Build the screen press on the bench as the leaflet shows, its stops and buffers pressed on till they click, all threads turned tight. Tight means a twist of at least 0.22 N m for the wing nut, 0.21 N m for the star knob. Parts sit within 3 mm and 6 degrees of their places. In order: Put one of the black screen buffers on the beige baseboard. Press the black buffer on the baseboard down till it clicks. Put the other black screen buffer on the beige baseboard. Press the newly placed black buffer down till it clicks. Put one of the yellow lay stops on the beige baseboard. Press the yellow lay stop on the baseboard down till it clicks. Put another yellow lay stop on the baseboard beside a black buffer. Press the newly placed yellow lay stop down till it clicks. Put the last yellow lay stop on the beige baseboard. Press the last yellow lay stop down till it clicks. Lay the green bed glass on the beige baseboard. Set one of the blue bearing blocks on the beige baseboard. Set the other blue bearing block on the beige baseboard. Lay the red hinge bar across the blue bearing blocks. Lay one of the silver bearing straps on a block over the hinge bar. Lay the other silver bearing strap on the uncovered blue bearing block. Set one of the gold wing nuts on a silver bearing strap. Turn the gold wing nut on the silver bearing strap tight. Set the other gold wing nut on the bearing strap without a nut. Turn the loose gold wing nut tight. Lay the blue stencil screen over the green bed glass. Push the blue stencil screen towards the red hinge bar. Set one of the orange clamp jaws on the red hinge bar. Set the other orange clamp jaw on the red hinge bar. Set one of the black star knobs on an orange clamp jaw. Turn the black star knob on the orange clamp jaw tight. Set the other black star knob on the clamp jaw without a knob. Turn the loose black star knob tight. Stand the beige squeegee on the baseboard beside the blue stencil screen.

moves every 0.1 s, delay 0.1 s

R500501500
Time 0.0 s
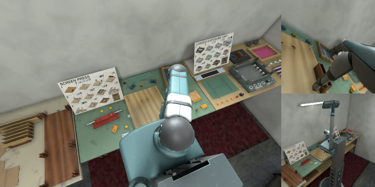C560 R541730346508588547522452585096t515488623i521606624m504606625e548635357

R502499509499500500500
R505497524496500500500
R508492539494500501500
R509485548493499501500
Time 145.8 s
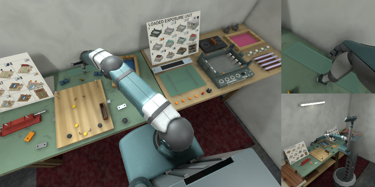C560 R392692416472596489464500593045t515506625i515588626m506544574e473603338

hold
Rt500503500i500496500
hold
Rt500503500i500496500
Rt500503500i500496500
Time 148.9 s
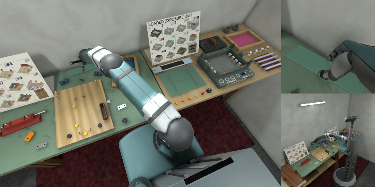C560 R391687416472595489464500593025t516519624i514573625m506544563e473599338

R500486500
hold
hold
hold
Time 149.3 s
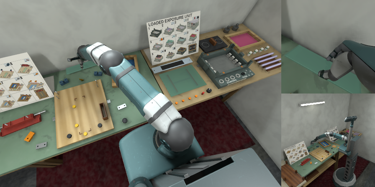C560 R392681416472595490464500593025t516519624i514573625m506544563e474595337

R504492496
R509482491
R517471484
R524467477
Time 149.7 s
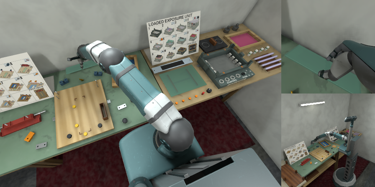C560 R393678414472595490464500593025t516519624i514573625m506544563e475590336

R527464473
R528464471
R528464471
R529464470
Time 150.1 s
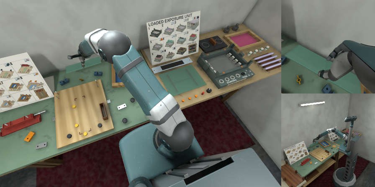C560 R404664404472595490464499593025t516519624i514573625m506544563e482568329

R529464470499500499500
R528465470
R528465470
R528466470499501500500
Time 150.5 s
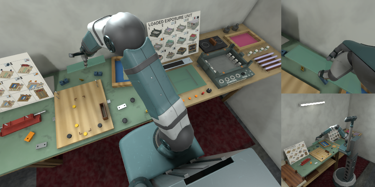C560 R416649392472595490465499594025t516519624i514573625m506544563e492550318

R528467471
R526470473
R521478478
R515486483
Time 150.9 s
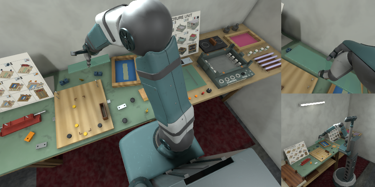C560 R427636380471595490466499594025t516519624i514573625m506544563e504538305

R508494491
hold
hold
hold
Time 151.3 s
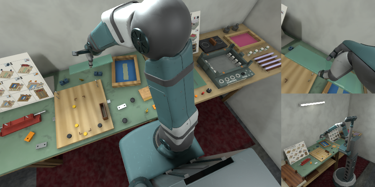C560 R431632376472595490466500594025t516519624i514573625m506544563e509535300

hold
hold
hold
R500500499 B500500501
B500500505
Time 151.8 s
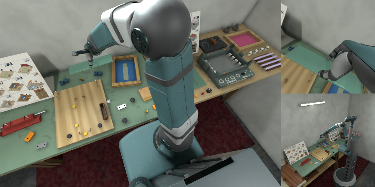C560 R431632376472595490466500594025t516519624i514573625m506544563e509535300

B500500513
R500500500 B500500521
B500500528
R500500499 B500500534
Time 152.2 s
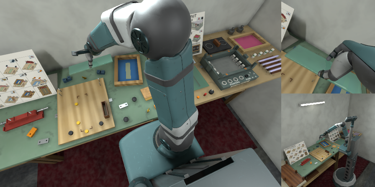C560 R431632376472595490465500594025t516519624i514573625m506544563e509535300

R500500499 B500500541
B500500548
B500500554
B500500559
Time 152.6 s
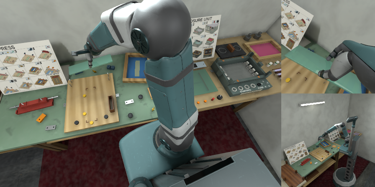C560 R431632375472595490465500594025t516519624i514573625m506544563e509535301

R500500500 B500500564
B500500569
R500500499 B500500573
R500500499 B500500577
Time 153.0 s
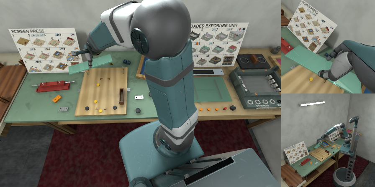C560 R431632375472595490465500594025t516519624i514573625m506544563e509535301

B500500580
B500500583
B500500585
B500500587
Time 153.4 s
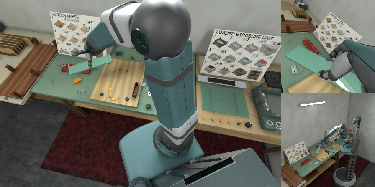C560 R431632375472595490465500594025t516519624i514573625m506544563e510535301

R500500499 B500500588
B500500589
B500500589
B500500588
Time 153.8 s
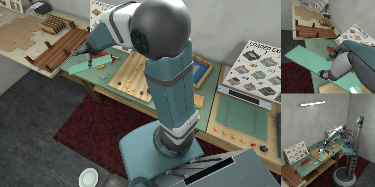C560 R431632375472595490465500594025t516519624i514573625m506544563e510535301

B500500586
B500500585
B500500582
B500500580
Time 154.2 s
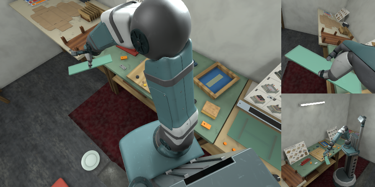C560 R431632375472595490465500594025t516519624i514573625m506544563e510535301

B500500575
B500500572
B500500567
B500500562
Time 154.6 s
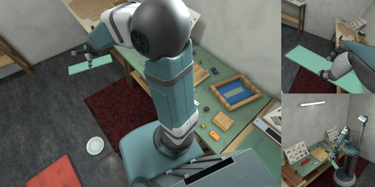C560 R431632375472595490465500594025t516519624i514573625m506544563e509535301

R501500500 B500500556
R501500501 B500500551
B500500545
B500500538
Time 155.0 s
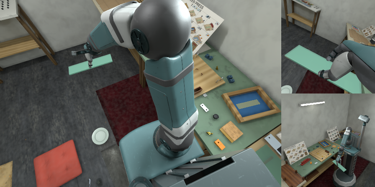C560 R431632375472595490465500594025t516519624i514573625m506544563e509535301

B500500531
B500500525
R501500500 B500500518
R501500501 B500500511
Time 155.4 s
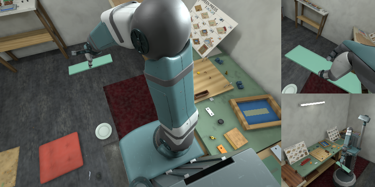C560 R431632375472595490465500594025t516519624i514573625m506544563e509535300

hold
hold
hold
hold
B504500500
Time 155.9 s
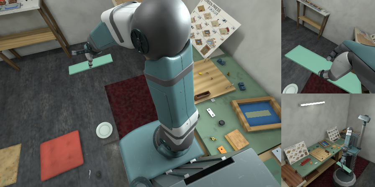C560 R431632376472595490466500594025t516519624i514573625m506544563e508535300

B509500500
B515500500
B520500500
B526500500
